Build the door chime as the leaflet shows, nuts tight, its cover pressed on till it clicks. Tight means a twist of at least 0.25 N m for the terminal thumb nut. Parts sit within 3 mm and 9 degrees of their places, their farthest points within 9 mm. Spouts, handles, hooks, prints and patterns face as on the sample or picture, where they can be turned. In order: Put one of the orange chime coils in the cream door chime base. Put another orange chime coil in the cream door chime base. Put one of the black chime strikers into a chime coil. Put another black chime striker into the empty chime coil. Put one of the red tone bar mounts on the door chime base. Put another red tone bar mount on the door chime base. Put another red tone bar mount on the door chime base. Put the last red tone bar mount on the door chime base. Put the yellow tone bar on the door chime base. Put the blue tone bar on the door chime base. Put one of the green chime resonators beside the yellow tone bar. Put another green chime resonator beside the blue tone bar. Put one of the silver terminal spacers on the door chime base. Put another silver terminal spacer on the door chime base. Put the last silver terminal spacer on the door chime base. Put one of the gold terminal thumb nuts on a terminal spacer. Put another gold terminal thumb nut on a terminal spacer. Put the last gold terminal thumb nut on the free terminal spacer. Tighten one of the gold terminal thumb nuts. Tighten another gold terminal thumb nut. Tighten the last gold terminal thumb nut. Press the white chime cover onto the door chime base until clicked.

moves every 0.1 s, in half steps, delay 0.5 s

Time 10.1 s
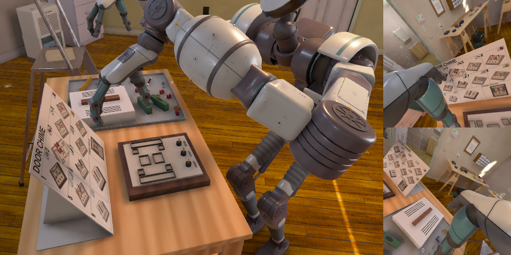C535 R426602564499600500418499442119t521486652i530630654m506630655e490626649 L461607424500600500582500557119t522514652i530370654m506370654e567584366

hold
B498502501
B492508502
B483515504
B475522506
B469528508
B465532509
B463533509
B464533509
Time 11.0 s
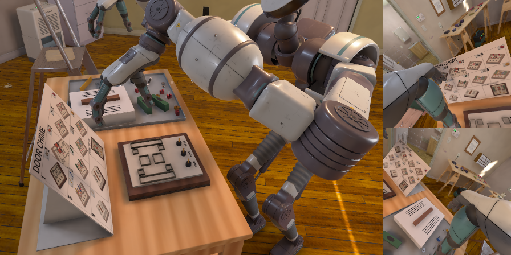C535 R428603563500600499419500442119t521486652i530630654m506630655e492626649 L463607423501600500582499557119t522514652i530370654m506370654e569584366

B466531508
B470527507
B476522506
B484515505
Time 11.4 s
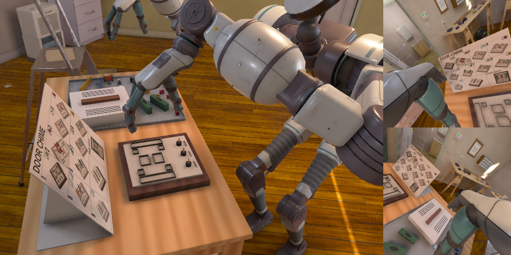C535 R446602556500600500420499440119t521486652i530630654m506630655e506626644 L484606417500600500580500559119t522514652i530370654m506370654e589584363

B492507502
hold
hold
hold
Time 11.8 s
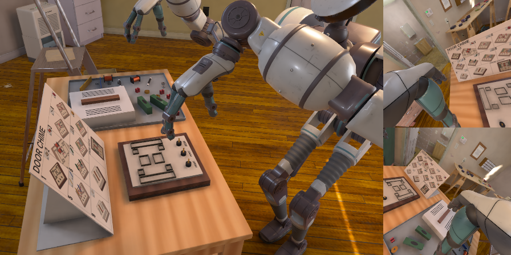C535 R465602550499600500421499438119t521486652i530630654m506630655e522626639 L506606412500600500579500561119t522514652i530370654m506370654e612584360

hold
hold
hold
hold
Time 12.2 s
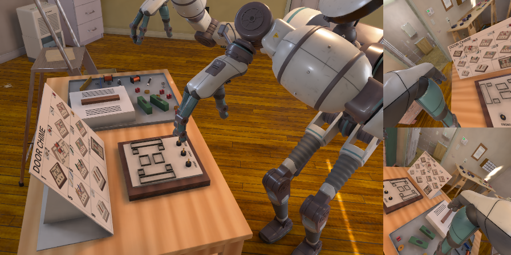C535 R468602549499600500422499438119t521486652i530630654m506630655e527626638 L510607411500600500579500562119t522514652i530370654m506370654e620584359

hold
hold
hold
hold
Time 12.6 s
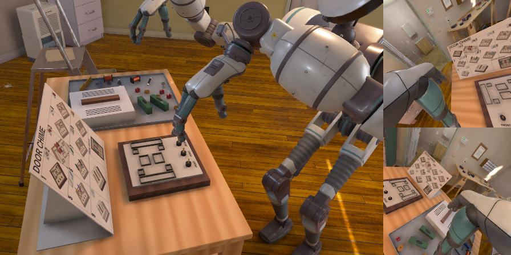C535 R468602549499600500422499438119t521486652i530630654m506630655e527626638 L510606411500600500579500562119t522514652i530370654m506370654e619584359

Ri498500500m500488500
Ri495500500m500458491
Ri493500499m501433464
Ri494500499m503440445
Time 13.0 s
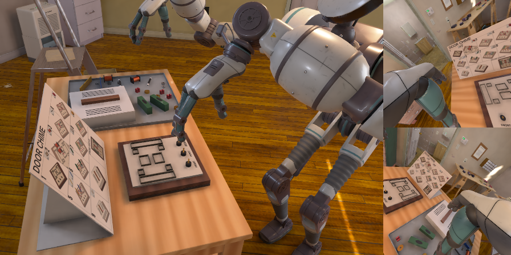C535 R468602549499600500422499438119t521486652i530630654m506630655e527626638 L510607411500600500579500562119t522514652i530370654m506370654e619584359

Rm501467454
Rm500490474
Rm501497491
Rm501500494
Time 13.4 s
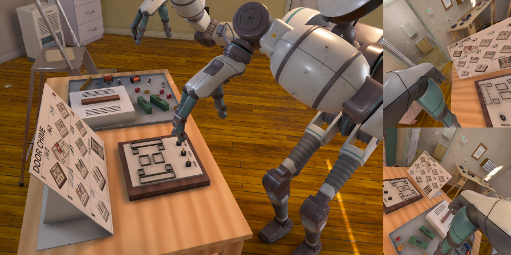C535 R468602549499600500422499438109t521486652i527629653m506602651e527626638 L510607411500600500579500562119t522514652i530370654m506370654e619584359

hold
R500508502t500503501i499490502 L511500493
R497528506t500506501i499486502 L533500480500498500500
R490546517t500509501i500485501 L558500467
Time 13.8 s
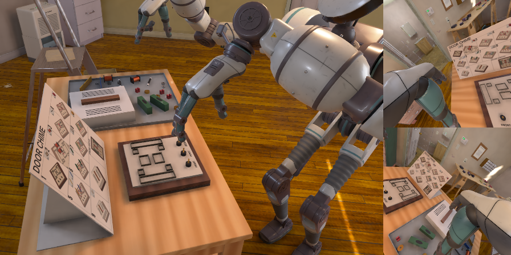C535 R468602549499600500422499438085t521486652i522629653m508555597e527626638 L510607411500600500579500562119t522514652i530370654m506370654e619584359

R482558534500498500500t500511500i500488500 L578500455500498500500e578508469
R469560555t500511500i500489500 L589498448500496500500e597506465
R461560572500496500500t500511500i500489500 L593498445
R454554583502496500500t500511500i500489500 L593500445500496498500
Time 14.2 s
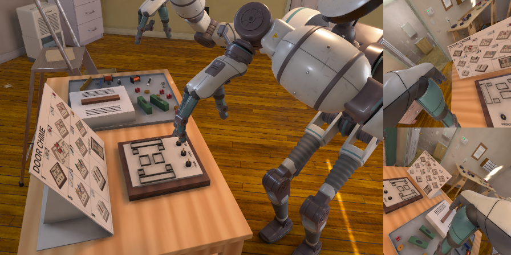C535 R468603549499600500422499438082t522487652i521624654m509555593e527626638 L512607410500600500579500562119t522514652i530370654m506370654e620584359

R451548589502496500500t500511500i500489500 L593500445500496498500e607508479
R449546590502496500500t500511500i500495500 L593500445500496498500e609504485
R449544590502496500500t500511500i500495500 L595498445500496498500
R449548588502496500500t500502500 L593500445
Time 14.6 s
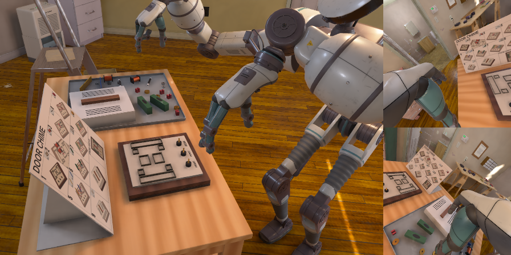C535 R463616558500600499422499437060t522501653i521607654m509555593e532640636 L528607400499600500577501564119t522514652i530370654m506370654e636586353

R451552587t501511499i502485498m500499497 L593500445502496500500
R454558583502496500500t499500500i500499500m500499500 L591500447500496500500e614506508
R456566577t500503500 L589500448500496498500
R462576566504498502500t499501500 L578500455500496498500
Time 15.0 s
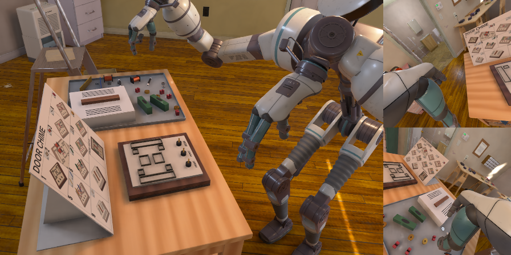C535 R452626576500600499425499434041t522514653i521596654m509555593e538651635 L548606389500600500575501566119t522514652i530370654m506370654e659588348

R470582551504498502500t500502500 L563500463
R480582532 L542500473
R488570517 L520500486
R495550505
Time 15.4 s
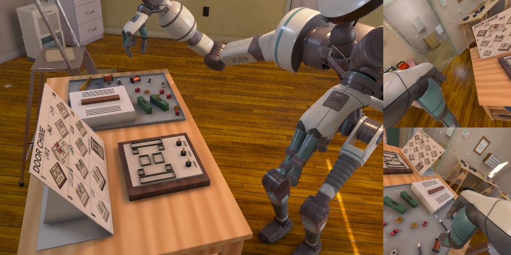C535 R443638594500600499427499432030t522521653i522589654m509554592e541655635 L568607377499600500574501567119t522514652i530370654m506370654e683591348

R498524502
hold
hold
hold
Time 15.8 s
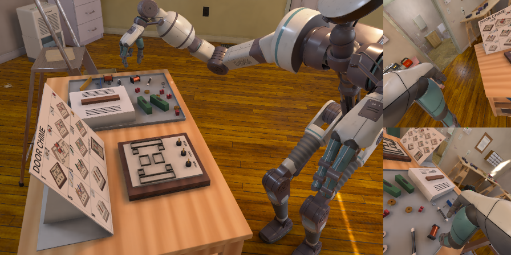C535 R437655604500600500427500431031t521522653i522593654m509554593e545661635 L580606371499600500573501568119t522514652i530370654m506370654e700593351

hold
R507514495
R513530490498502500500
R513540490
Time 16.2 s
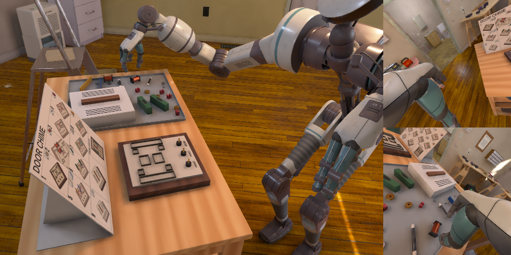C535 R437660604500600500427500431031t521522653i522594654m509554593e548664634 L580607371500600500573500568119t522514652i530370654m506370654e701593351

R509538493
R504534497
R502526498
R500520500
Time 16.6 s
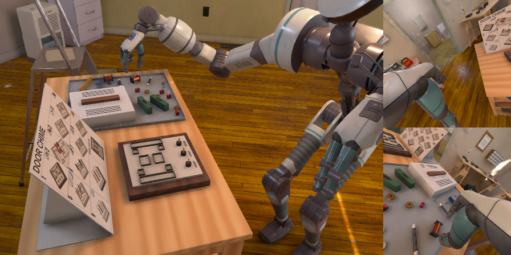C535 R438662604500600500427500431031t521522653i522594654m509554593e548664634 L580607371500600500573500569119t522514652i530370654m506370654e701593351

R500516500
R500508500
hold
R500500500
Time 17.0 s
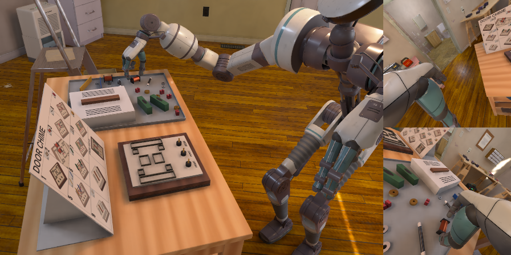C535 R439669602500600500427500432031t521522653i522594654m509554593e552669632 L580607371500600500573500569119t522514652i530370654m506370654e701593351

hold
Rt500501500i500499500
Rt500505500i500496500
hold
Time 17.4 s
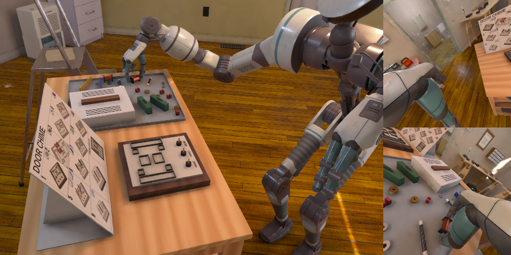C535 R439672602500600500427499432031t521522653i522594654m509554593e554671632 L580607371500600500573500569119t522514652i530370654m506370654e701593351

Ri501496500
Rt500503500i501496500
Rt500503500i501496500
Rt500503500i500496500
Rt500499500i499501500
Rt500505499i500496499m500500499
Rt500511498i501490498m500500496
Rt501515497i502486497
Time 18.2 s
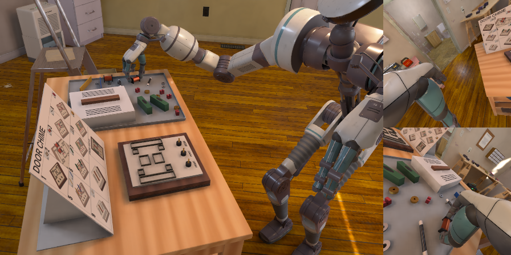C535 R440672602500600500427499432024t521526653i522589654m509554593e554671632 L580607371500600500573500569119t522514652i530370654m506370654e701593351

Rm500500496
Rt502514497i502486497m500500496
Rm500500496
Rm500500496
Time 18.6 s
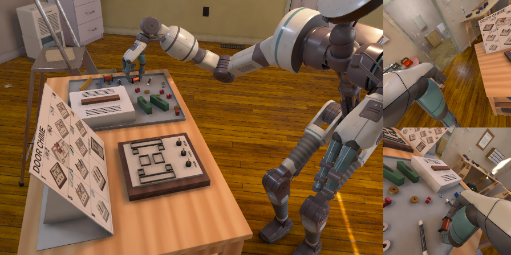C535 R439672602500600500427499432023t521527653i522587654m509554593e554671632 L580607371500600500573500569119t522514652i530370654m506370654e701593351

R500496500m500500496
R500484498
R501468492m500500496
R505458476500496500500
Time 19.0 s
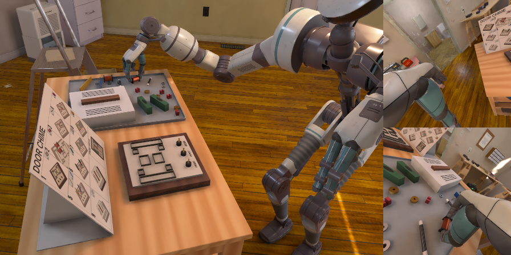C535 R439672602500600500427500432020t521530653i523586654m509554588e554671632 L580607371500600500573500569119t522514652i530370654m506370654e701593351

R510456455500490500500
R513460429500484500500m500502498
R517464409500480500500
R521468396500478500500
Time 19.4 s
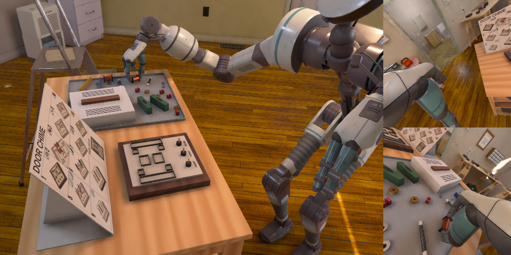C535 R439671602500600500427500432020t522530653i523585654m509554583e553670632 L580607371500600500573500569119t522514652i530370654m506370654e701593351

R521472392500478500500
R521478390498478500500
R522484388498476498500
R520486388498476500500e460484479
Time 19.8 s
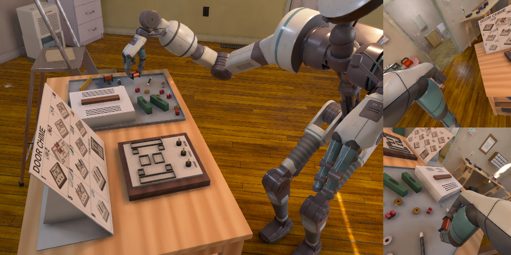C535 R441662593499600500431499427020t522530653i523585654m509554580e549667633 L580606371500600500573500569119t522514652i530370654m506370654e701593351

R520488388498476500500
R522490388496476500500
R522490388496476500500
R522492388498476500500
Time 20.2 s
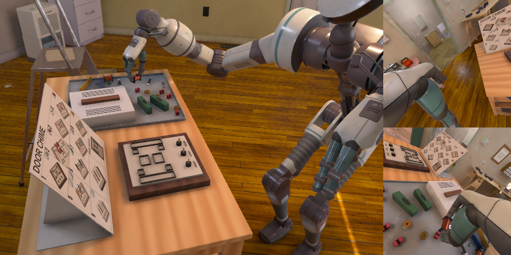C535 R445656571499600501444500417021t522530653i523585654m509556579e543663631 L580607371500600500573500569119t522514652i530370654m506370654e701593351

R520492388498476500500e450480464
R520494386496476500500e449490452
R520496386496476500500e449498441
R520498386498476500500e448504431
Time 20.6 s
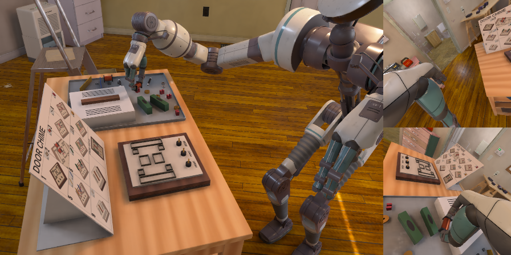C535 R450653547499600501459500409021t522530653i523585654m509556579e534658628 L580607371500600500573500569119t522514652i530370654m506370654e701592351

R520498386498476500500e449512421
R520498386496476500500e452518412
R520500386496476500500e457520406
R520500386498476502500e462518401
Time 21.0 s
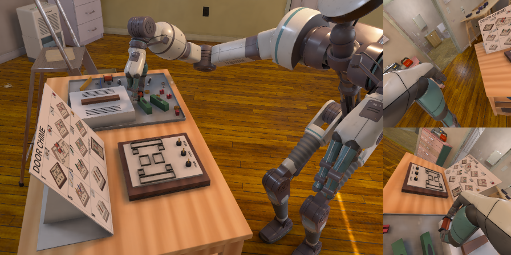C535 R454652526500600501473500404021t522530653i523585654m509556579e523653620 L580606371500600500573500569119t522514652i530370654m506370654e701592351

R522500388498478502500
R522502388498478500500
R520506388498476500500
R519508390498476500500
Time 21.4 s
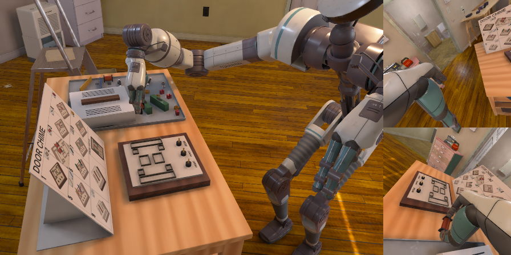C535 R459651499500600500493500400021t522530653i523585654m509556579e512654604 L580607371500600500573500569119t522514652i530370654m506370654e701592351

R519510396498478500500
R517512409498482502500
R515516429498486502500
R509522459500492500500
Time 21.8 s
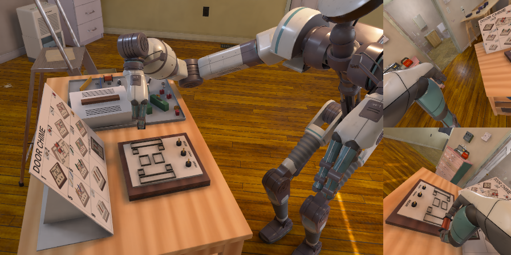C535 R463652475500600499510499400021t522530653i523585654m509556579e505657583 L580607371500600500573500569119t522514652i530370654m506370654e701592351

R504528482500496500500
R498524496
R498514500498500500500
hold
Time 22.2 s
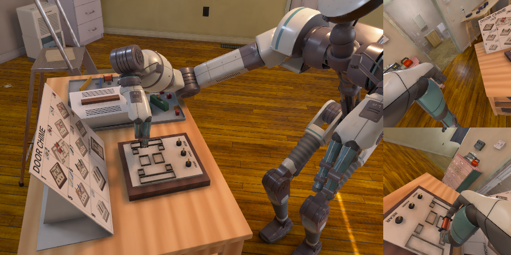C535 R467654453500600499526499403021t522530653i523585654m509556579e501658562 L580607370500600500573500569119t522514652i530370654m506370654e701592351

hold
R498516502502500500500
R498528502504500502500
R498534502
